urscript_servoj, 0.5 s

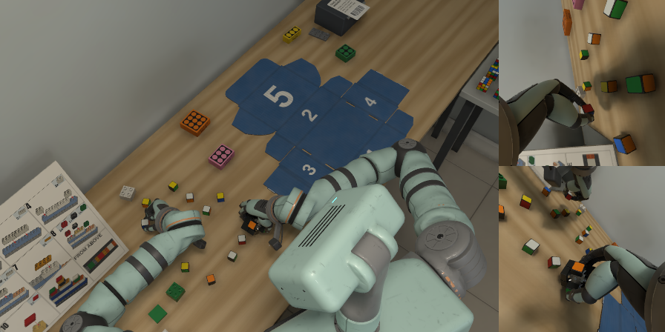R joints 67 44 -68 127 61 -98 102, 436 -34 44, 2 0 -100, 92 39 2, 50, tips 10 9 104, 20 71 105, 6 71 105. L joints 64 49 -63 110 50 -108 71, 566 200 48, 23 60 -77, -93 37 0, 5, tips 13 -27 105, 13 -53 105, 6 -37 53. Torso joints 184. Base. Camera -49 247 1185, 47 -26 -84, -49 -87 -1
servoj([1.1777, 0.7637, -1.1861, 2.2112, 1.0662, -1.7138, 1.7731]) # right
rq_move(98) # right
set_thumb([0.010, 0.009, 0.104]) # right
set_index([0.020, 0.071, 0.105]) # right
set_middle([0.006, 0.071, 0.105]) # right
servoj([1.1142, 0.8636, -1.0963, 1.9280, 0.8771, -1.8848, 1.2401]) # left
rq_move(238) # left
set_thumb([0.013, -0.027, 0.105]) # left
set_index([0.013, -0.053, 0.105]) # left
set_middle([0.006, -0.037, 0.053]) # left
set_torso([0.184])
set_base([0.000, 0.000, 0.0000])

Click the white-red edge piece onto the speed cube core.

servoj([1.1321, 0.8772, -1.0790, 2.2274, 1.1207, -1.4811, 1.6523]) # right
rq_move(146) # right
set_thumb([0.016, 0.052, 0.089]) # right
set_index([0.018, 0.048, 0.101]) # right
set_middle([0.005, 0.050, 0.099]) # right
servoj([1.1139, 0.8656, -1.0936, 1.9376, 0.8815, -1.8953, 1.2459]) # left
rq_move(255) # left
set_thumb([0.014, -0.039, 0.101]) # left
set_index([0.015, -0.042, 0.102]) # left
set_base([0.000, 0.000, -0.0002])
